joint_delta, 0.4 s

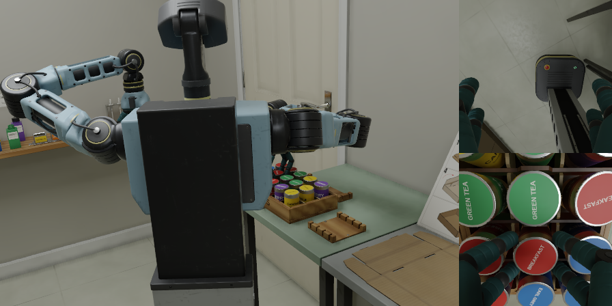R joints 71 42 -73 92 -104 94 107, 511 -195 84, 0 0 -100, -50 87 0, 34, tips 19 -25 131, 19 25 131, -19 25 131, -19 -25 131. L joints 140 64 -111 126 -59 97 -30, 346 222 292, 0 0 -100, 0 -100 0, 112, tips 19 66 131, 19 -66 131, -19 -66 131, -19 66 131. Torso joints 668. Base. Camera -956 -129 649, 95 6 -31, 4 -100 -7

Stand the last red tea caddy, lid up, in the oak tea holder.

R507501504502506510501510t500495500i500505500m500505500r500496500 B500500500
